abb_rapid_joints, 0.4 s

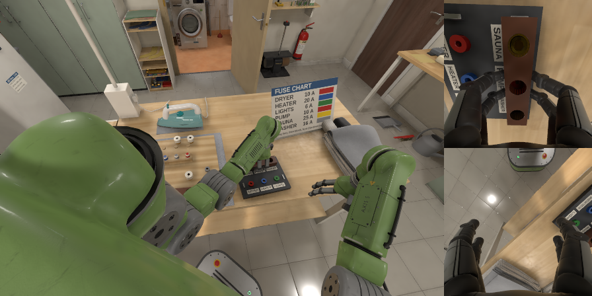R joints -8 -12 82 42 121 146 39, 512 -137 158, 0 0 -100, 0 100 0, 126, tips 18 -74 147, 18 74 147, -18 74 147, -18 -74 147. L joints -2 10 38 53 136 126 7, 569 184 35, 0 0 -100, 64 77 0, 35, tips 19 25 145, 18 -26 146, -18 -26 146, -18 25 145. Torso joints 817. Base. Head 37 53. Camera 95 46 769, 48 37 -80, 60 -80 0
T_ROB_R: MoveAbsJ [-8.0,-12.0,82.5,41.6,121.1,146.5,39.0], vmax, fine, tool0;
T_ROB_R: g_MoveTo 126.1;
T_ROB_R: Set_thumb [18.4,-73.8,146.7];
T_ROB_R: Set_index [18.4,73.6,146.7];
T_ROB_R: Set_middle [-18.4,73.6,146.7];
T_ROB_R: Set_ring [-18.4,-73.6,146.7];
T_ROB_L: MoveAbsJ [-1.6,10.3,37.6,53.1,135.8,125.9,7.1], vmax, fine, tool0;
T_ROB_L: g_MoveTo 35.1;
T_ROB_L: Set_thumb [18.7,25.1,145.2];
T_ROB_L: Set_index [18.4,-26.0,145.6];
T_ROB_L: Set_middle [-18.4,-25.8,145.8];
T_ROB_L: Set_ring [-18.4,25.4,145.3];
Set_torso [816.6];
Set_base [0.0,0.0,0.0];
Set_head [37.1,52.7];

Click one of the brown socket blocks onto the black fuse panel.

T_ROB_R: MoveAbsJ [-7.9,-12.0,83.6,40.9,120.4,147.3,38.3], vmax, fine, tool0;
T_ROB_L: MoveAbsJ [-1.5,10.5,37.5,54.4,134.6,127.9,5.8], vmax, fine, tool0;
T_ROB_L: g_MoveTo 22.8;
T_ROB_L: Set_thumb [18.7,24.2,144.7];
T_ROB_L: Set_index [18.4,-24.0,145.2];
T_ROB_L: Set_middle [-18.4,-23.8,145.3];
T_ROB_L: Set_ring [-18.4,23.5,144.9];
Set_torso [811.1];
Set_base [-0.1,-0.1,0.0];
